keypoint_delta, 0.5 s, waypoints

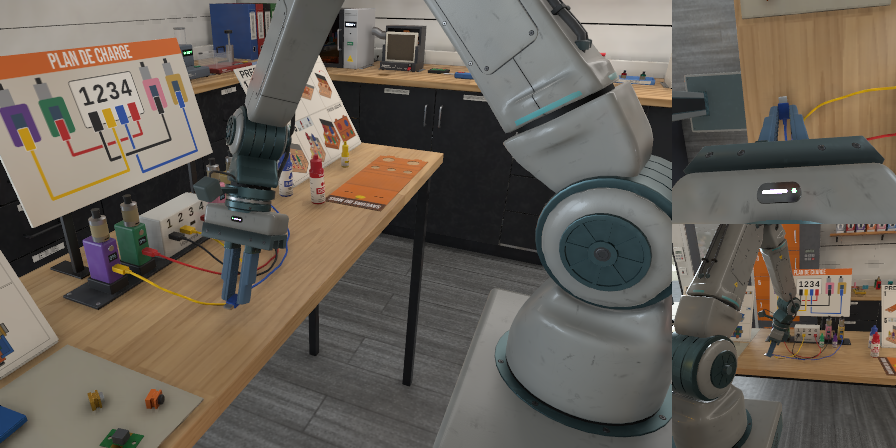R -139 387 593, -14 93 -34, -91 1 40, 15. Base. Camera 427, 0 42 91, 100 0 0

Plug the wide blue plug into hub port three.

R494477553441501527482500531 B500500500
